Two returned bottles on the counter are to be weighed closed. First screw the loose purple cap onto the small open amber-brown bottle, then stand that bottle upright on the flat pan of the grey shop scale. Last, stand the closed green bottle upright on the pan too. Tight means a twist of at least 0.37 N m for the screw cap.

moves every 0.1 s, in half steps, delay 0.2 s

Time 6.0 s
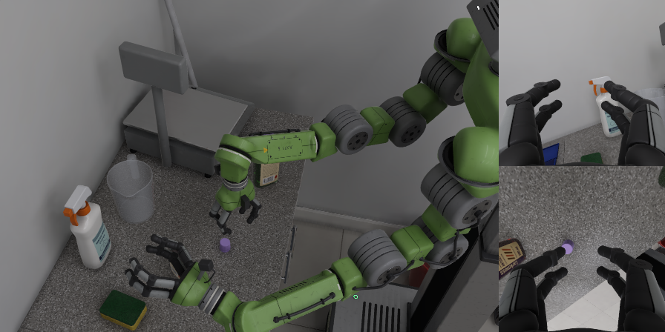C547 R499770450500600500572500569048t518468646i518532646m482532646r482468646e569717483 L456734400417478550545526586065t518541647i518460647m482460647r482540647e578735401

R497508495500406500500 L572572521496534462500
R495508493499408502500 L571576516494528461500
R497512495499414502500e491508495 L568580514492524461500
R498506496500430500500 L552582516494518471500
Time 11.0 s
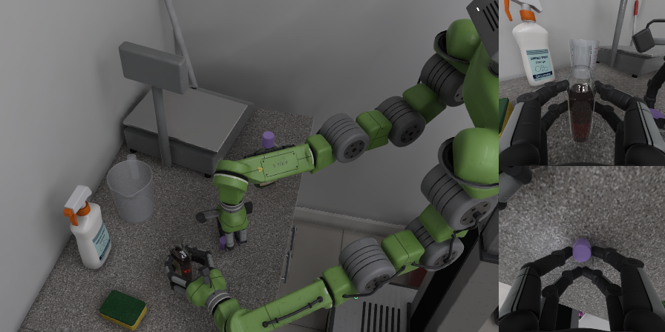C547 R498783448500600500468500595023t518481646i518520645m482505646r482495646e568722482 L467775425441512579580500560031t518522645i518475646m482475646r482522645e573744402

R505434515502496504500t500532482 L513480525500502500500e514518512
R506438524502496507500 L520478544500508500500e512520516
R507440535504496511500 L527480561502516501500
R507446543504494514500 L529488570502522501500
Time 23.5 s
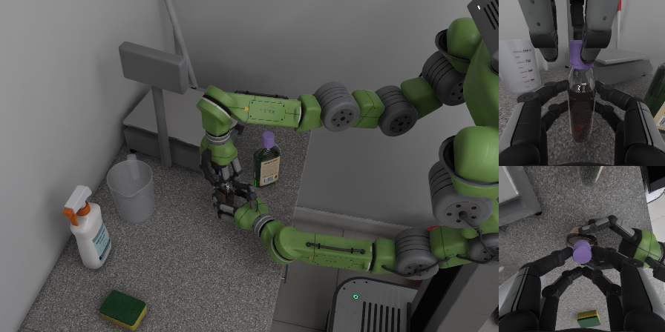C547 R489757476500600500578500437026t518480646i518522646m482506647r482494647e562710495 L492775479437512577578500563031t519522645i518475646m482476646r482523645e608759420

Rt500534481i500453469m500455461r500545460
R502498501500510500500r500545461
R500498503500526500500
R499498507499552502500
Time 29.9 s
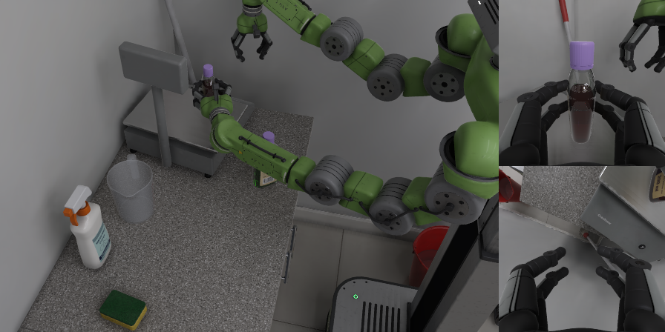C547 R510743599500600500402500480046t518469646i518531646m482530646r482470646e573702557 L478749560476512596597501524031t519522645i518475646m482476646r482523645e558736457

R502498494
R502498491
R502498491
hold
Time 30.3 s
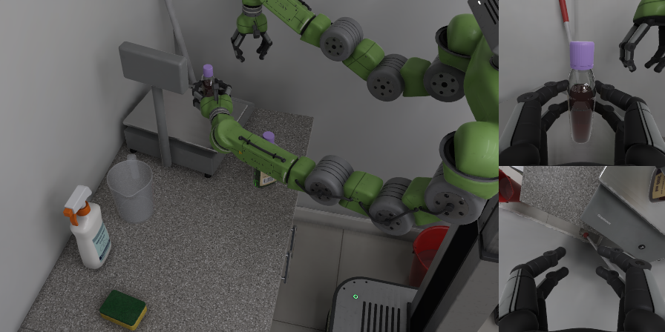C547 R510743598500600500402500480046t518469646i518531646m482530646r482470646e573702557 L478749560476512596597501524031t519522645i518475646m482476646r482523645e558736457

hold
hold
L502504494t500481493i501531487m501531487r501473490
L504504493t500498500i500503500m500503500r500497500
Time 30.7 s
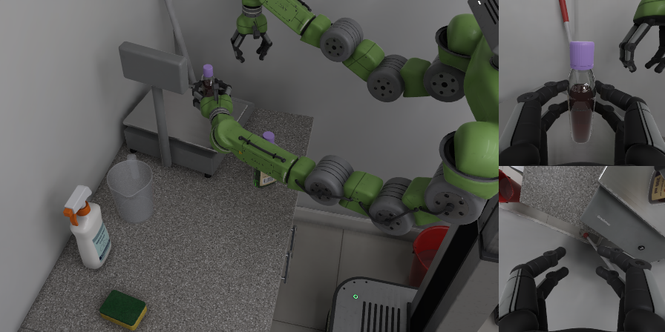C547 R510743598500600500402500480046t518469646i518531646m482530646r482470646e573702557 L478749560476512596597501524031t519522645i518475646m482476646r482523645e558736457

Lt500501500i500499500m500499500r500501500
Lt500501500i500499500m500499500
L502502494t500501499i500499499m500499499r500500499
L502502494t500501499i500499499m500499499r500501499
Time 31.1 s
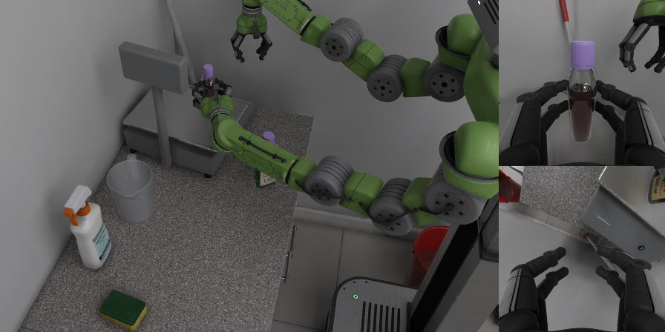C547 R510743598500600500402500480046t518469646i518531646m482530646r482470646e573702557 L478749560476512596597501524036t519525646i518473647m482473647r482526646e558736456

L504502493t500507500i500493500m500493500r500508500
L504498490t500515500i500485500m500485500r500516500
L508492473t500519501i500483501m500482501r500519501
R504496495 L516488451t500519500i500482500m500482500r500519500
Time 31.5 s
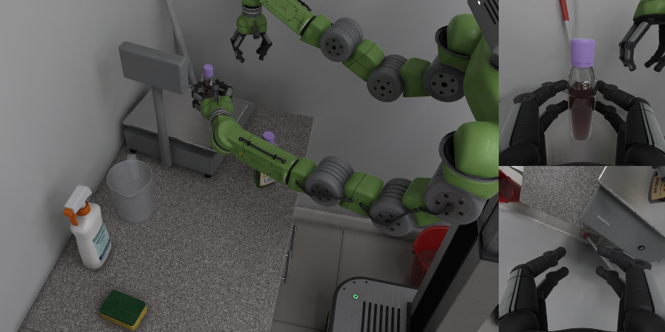C547 R510744598500600500402500480046t518469646i518531646m482530646r482470646e573702557 L479749559476512596597500524045t519530646i518469646m482469646r482530646e558737456

L526482424501498498500t500517500i500482500m500482500r500518500
L536474407503498497500t500517500i500482500m500482500r500518500
L549466405502494494500t500512500
L558458412505490491500
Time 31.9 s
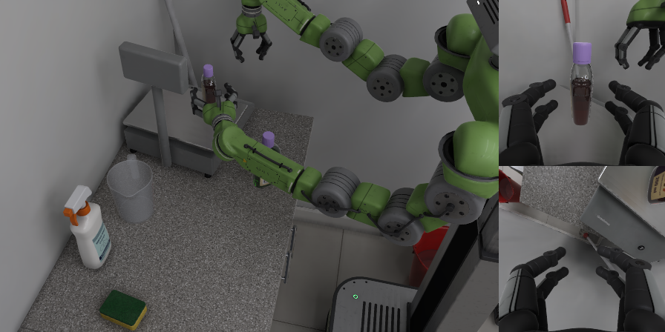C547 R510743598500600500402500480046t518469646i518531646m482530646r482470646e573702557 L482747547475512596597499525090t519553646i518447647m482447647r482553647e567744446

L565452422509488489500
L569450427511488488500
L570448431510486485500
L573448434510486485500
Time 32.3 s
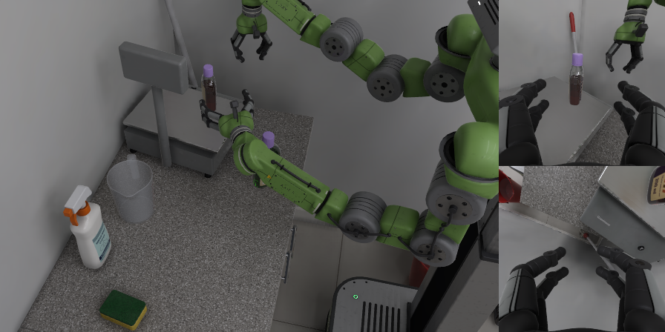C547 R510743598500600500402500480046t518469646i518531646m482530646r482470646e573702557 L495737528468510594594491533108t519562647i518438647m482437647r482562647e585749434

L576450431512486486500
L577456429513486488500
L579472428509484489500
L580492426505486494500
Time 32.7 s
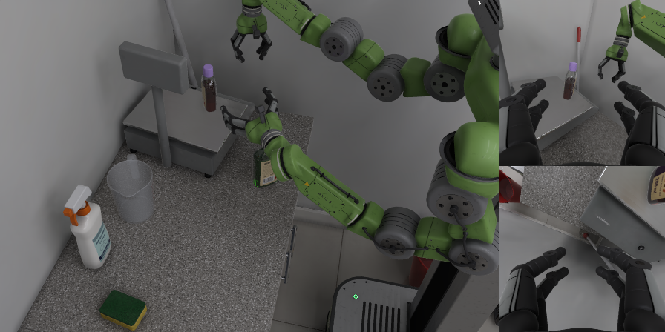C547 R510743598500600500402500480046t518469646i518531646m482530646r482470646e572702557 L510727514458507590588479543109t519562646i518438647m482437647r482562647e605749424

L572522430500488500500
L561554436495492506500
L545580449489496509500
L529596461485498511500
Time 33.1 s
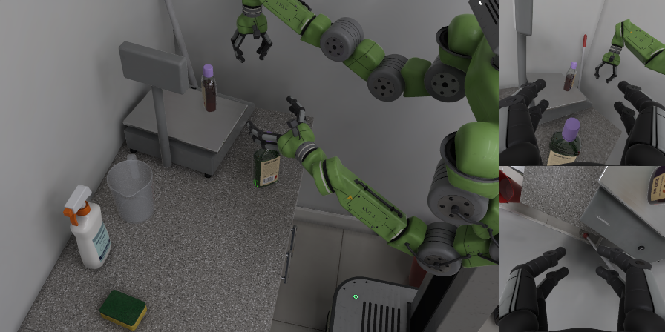C547 R510743598500600500402500480046t518469646i518531646m482530646r482470646e572702557 L526728498448507585582476552109t519562646i518438647m482437647r482562647e627750413

L521604470483500514500
L517604475484502515500
L510598485487502515500
L503588497488502514500
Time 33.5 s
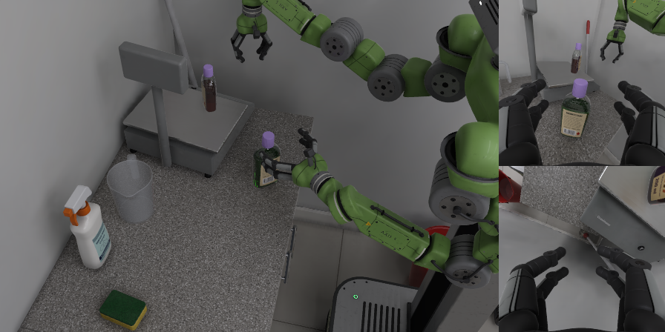C547 R510743598500600500402500480046t518469646i518531646m482530646r482470646e572702557 L532750490446512584583490555109t519562646i518438647m482437647r482562647e638756410

L494554510495502509500
L486520519502500504500
L491504513503500503500
L499500504
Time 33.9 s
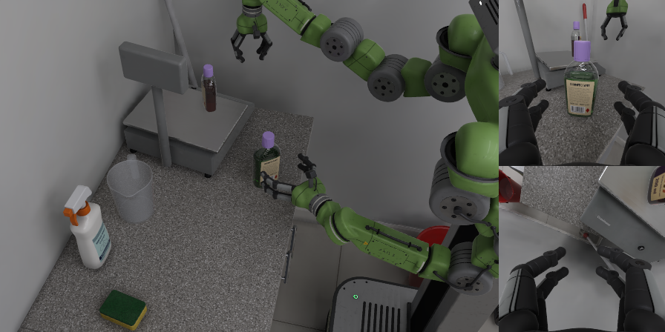C547 R510743598500600500402500480046t518469646i518531646m482530646r482470646e572702557 L531765491446512584584500554109t519562646i518438647m482437647r482562647e636761410

hold
hold
L503498497
hold
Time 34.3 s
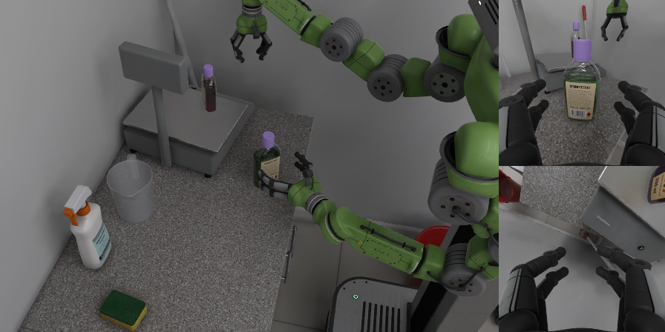C547 R510743598500600500402500480046t518469646i518531646m482530646r482470646e572702557 L530765493446510584584500554109t519562646i518438647m482437647r482562647e635761410

L501498496
L501500493
hold
hold
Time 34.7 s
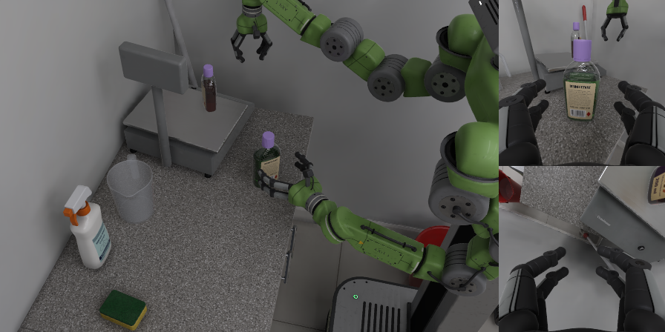C547 R510743598500600500402500480046t518469646i518531646m482530646r482470646e572702557 L530765492446510584584500554109t519562646i518438647m482437647r482562647e636761410

hold
L496500507500504500500t500493500i500504500m500504500r500495500e485520505
L488500516500508500500e471526512
L480502525500510500500i500504500m500504500r500495500
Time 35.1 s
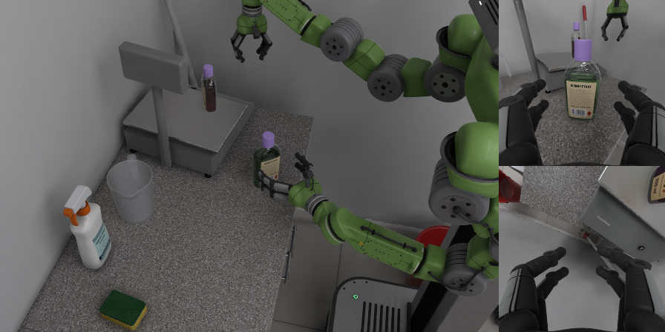C547 R510743598500600500402500480046t518469646i518531646m482530646r482470646e572702557 L530765493447510584585500553107t519561647i518438647m482438647r482562647e635763411

L474500536500512500500i500504500m500504500r500495500
L476504540500508500500i500504500m500504500r500495500
L478504537500504500500i500504500m500504500r500495500
L488502526t500498500i500504500m500505500r500495500
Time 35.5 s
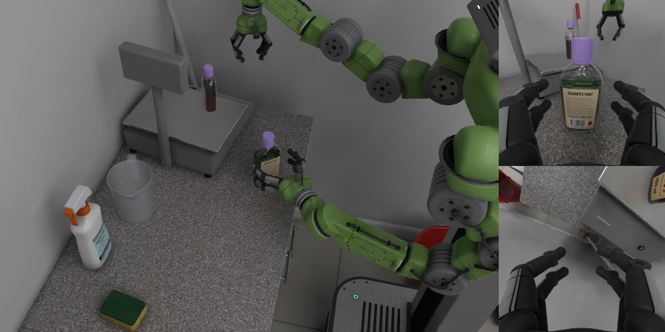C547 R510743598500600500402500480046t518469646i518531646m482530646r482470646e572702557 L525766500454510588588500547096t519555647i518443647m482443647r482555647e625766414

L493500515t500497500i500504500m500505500r500495500
L498500506i500504500m500505500r500495500
Lt500497500i500505500m500505500r500495500
Lt500497500i500505500m500505500r500495500
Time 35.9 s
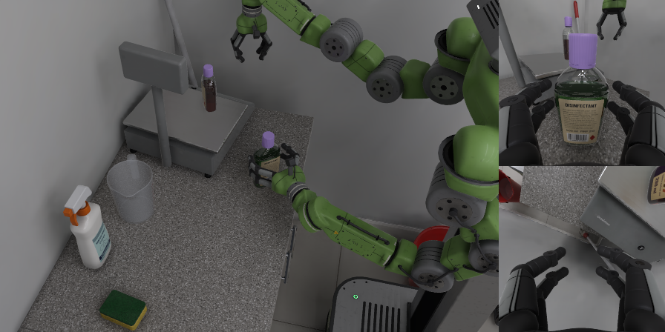C547 R510743598500600500402500480046t518469646i518531646m482530646r482470646e572702557 L522767505454510588589500546089t519553646i518448647m482448647r482550647e620767416

L503498497t500497500i500505500m500505500r500495500
Lt500496500i500505500m500501500r500499500
Lt500496500i500505500m500499500
Lt500496500i500500499
Lt500497500i500499500
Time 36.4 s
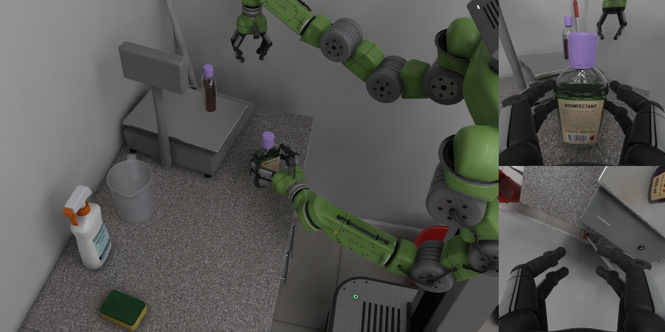C547 R510743598500600500402500480046t518469646i518531646m482530646r482470646e572702557 L522767505454511588589500546079t519548646i518453647m482451647r482547646e621767416

Lt500497500
Lt500497500
Lt500497500
Lt500495500
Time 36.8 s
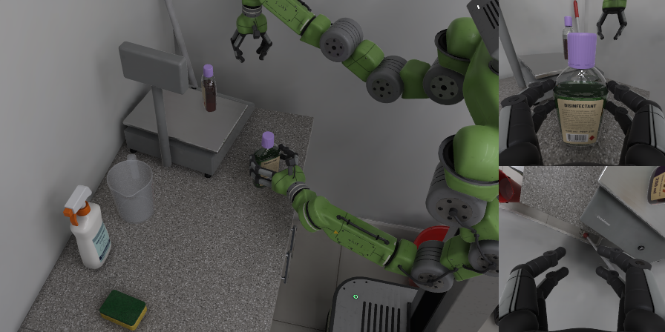C547 R510743598500600500402500480046t518469646i518531646m482530646r482470646e572702557 L522767505454511588589500546076t519544646i518451647m482450647r482547646e621767416

Lt500493500i500512500m500512500r500488500
Lt500478496i500534494m500535495r500466494
Lt500464490i500553484m500554485r500449483
Lt500461487i500556480m500557481r500445479
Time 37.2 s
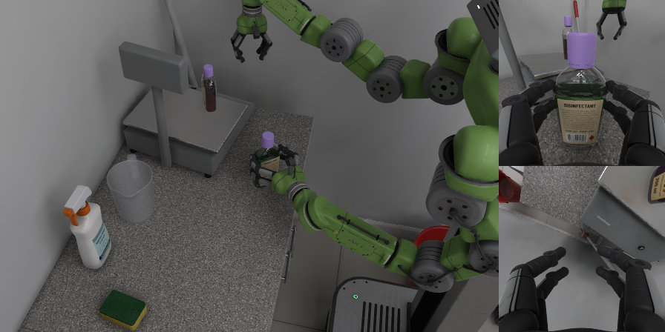C547 R510743598500600500402500480046t518469646i518531646m482530646r482470646e572702557 L523767505454511588589500546072t519542647i518454647m482452647r482544647e621767416

L501496498i500553481
L501480498t499463488r500447480
L500456497i500553481
L498422499
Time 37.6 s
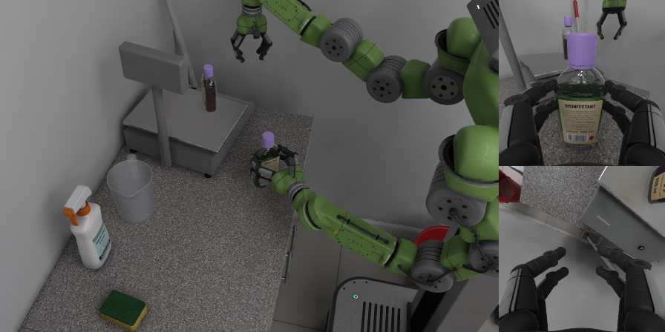C547 R510743598500600500402500480046t518469646i518531646m482530646r482470646e572702557 L522766505454511588589500546067t519540646i518456646m482454647r482542646e620766416

L498400499
L493390505
L480398514502502501500
L454424532502504501500
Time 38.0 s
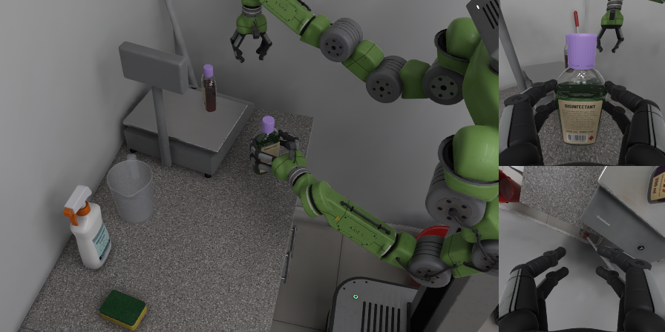C547 R510743598500600500402500480046t518469646i518531646m482530646r482470646e572702557 L521746506454511588589500546067t518540646i518456646m482454647r482542646e617761418

L431452546
L418472551
L413484551500496500500
L413484549500492500500
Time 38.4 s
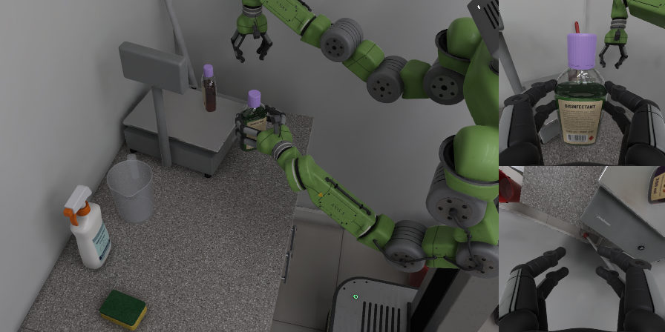C547 R510743598500600500402500480046t518469646i518531646m482530646r482470646e572702557 L507735515456511589590500544067t518540646i518456646m482454647r482542646e599757427

L414484547502488501500
L412492546502484501500
L418504543500486503500
L438518531499490502500
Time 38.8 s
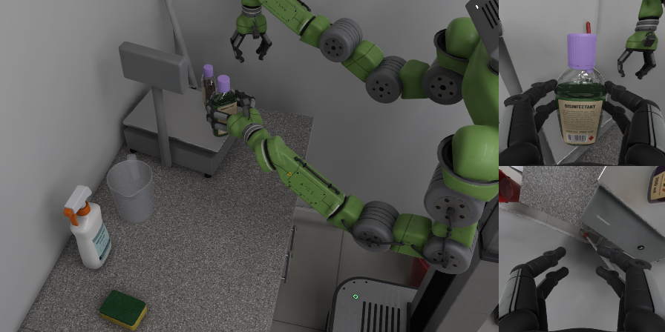C547 R510743598500600500402500480046t518469646i518531646m482530646r482470646e573702557 L487733526450510586586500551067t518540646i518456646m482454647r482542646e583751437

L464530517500494500500
L488528505
L501518498
L504510495
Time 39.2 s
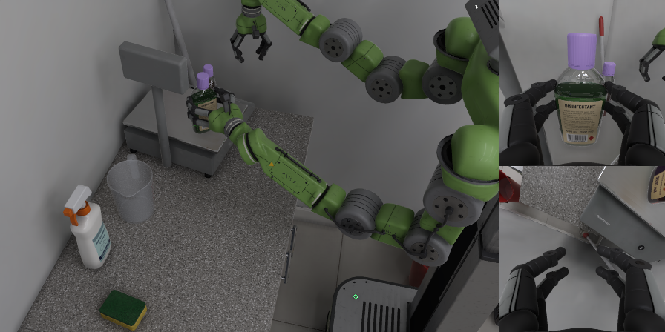C547 R509744598500600500402500480046t518469646i518531646m482530646r482470646e573702557 L477738532446511583584500554067t518540646i518456646m482454647r482542646e576750441

L504506495
L503502497
hold
hold
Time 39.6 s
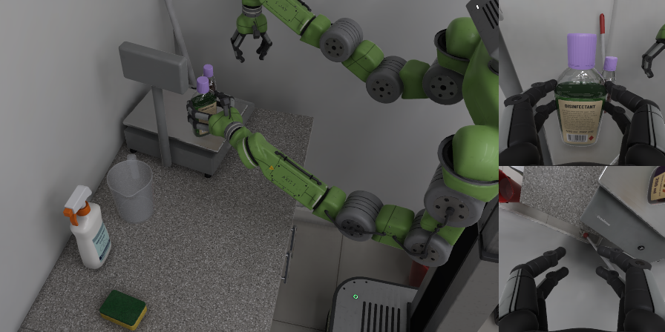C547 R510743598500600500402500480046t518469646i518531646m482530646r482470646e573702557 L477740532446510583584500555067t518540646i518456646m482454647r482542646e577751441

L503502497t500472493i500542489m500543489r500459488
L504502495t500490499i500515499m500515499r500485499
Lt500501500i500499500m500499500r500501500
L504502495t500501500r500501500
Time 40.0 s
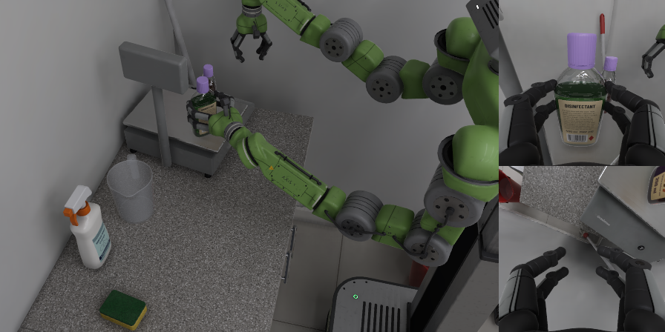C547 R510743598500600500402500480046t518469646i518531646m482530646r482470646e572702557 L477740531446510583584500555068t518540646i518456647m482454647r482542646e577751441

Lt500501500i500499500m500499500r500501500
Lt500501500r500501500
L504500495t500506500i500497500m500497500r500504500
L505500494t500514500i500491500m500491500r500511500
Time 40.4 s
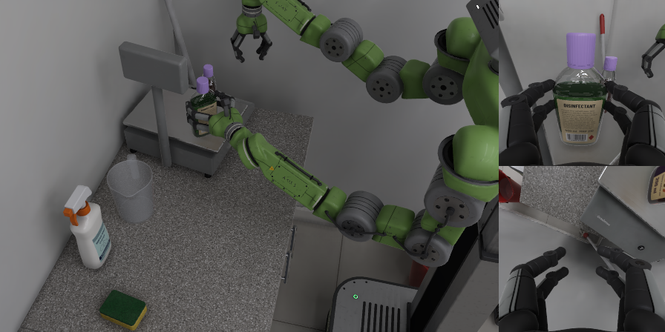C547 R510743598500600500402500480046t518469646i518531646m482530646r482470646e572702557 L477740531446510583584500555075t519543646i518452647m482450647r482545647e577751441

L512494484t500519500i500484500m500483500r500516500
L518486470t500515500i500485500r500515500
L531480453i500493500m500493500r500509500
L541474438m500501500
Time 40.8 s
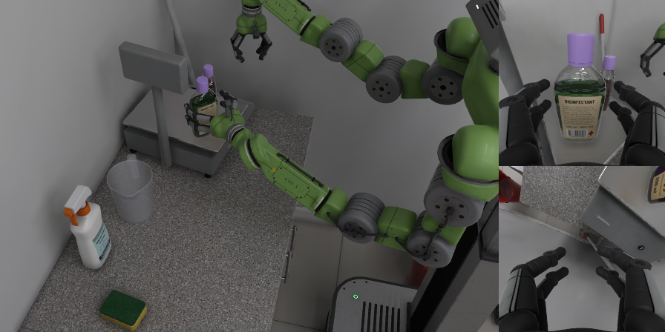C547 R510743598500600500402500480046t518469646i518531646m482530646r482470646e572702557 L479740528446511583584500555107t519561646i518438647m482435647r482560647e579752439

L543472432m500503500
L543472432
L542474436
L538478441
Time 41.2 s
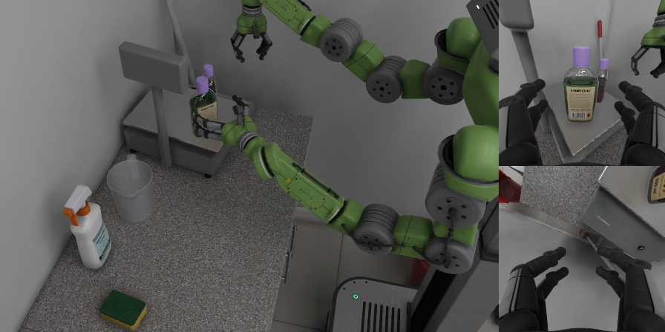C547 R510743598500600500402500480046t518469646i518531646m482530646r482470646e572702557 L488734514445510583584500555111t519564646i518436647m482436647r482563647e589754431

L528484456
L519488472
L509492484
hold
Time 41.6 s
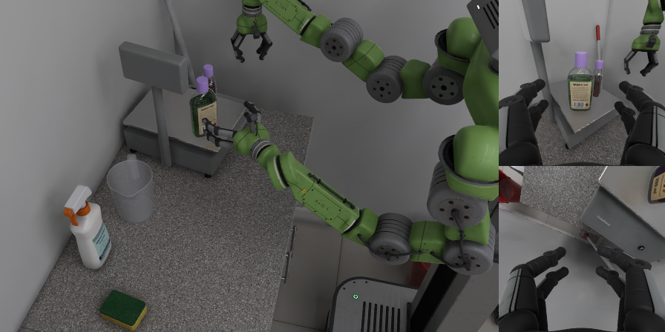C547 R510743598500600500402500480046t518469646i518531646m482530646r482470646e572702557 L495731505446510583584500555111t519564646i518437647m482437647r482563647e595754427

L501498498
hold
hold
hold
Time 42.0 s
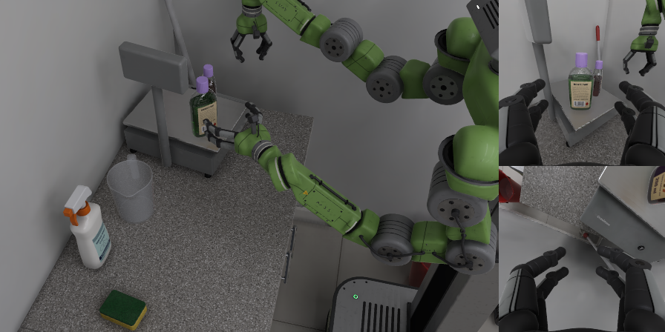C547 R510743598500600500402500480046t518469646i518531646m482530646r482470646e572702557 L495730504446510583584500555111t519564646i518437647m482437647r482563647e595754426

hold
hold
hold
hold
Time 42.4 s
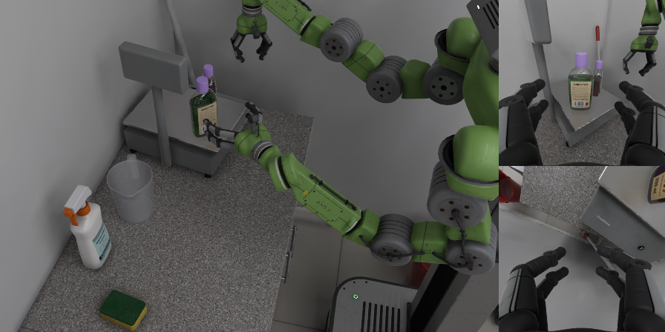C547 R510743598500600500402500480046t518469646i518531646m482530646r482470646e572702557 L495730504446510583584500555111t519564646i518437647m482437647r482563647e595754426

hold
hold
hold
hold
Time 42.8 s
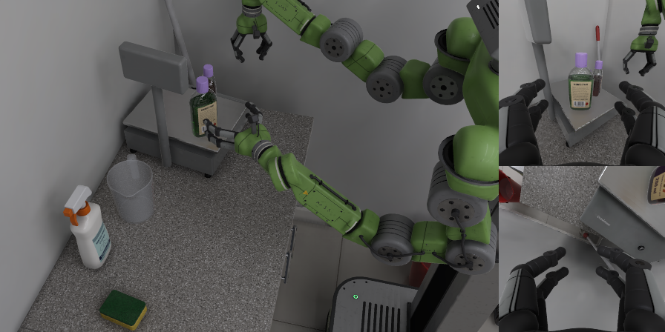C547 R510743598500600500402500480046t518469646i518531646m482530646r482470646e572702557 L495730504446510583584500555111t519564646i518437647m482437647r482563647e595754426

done
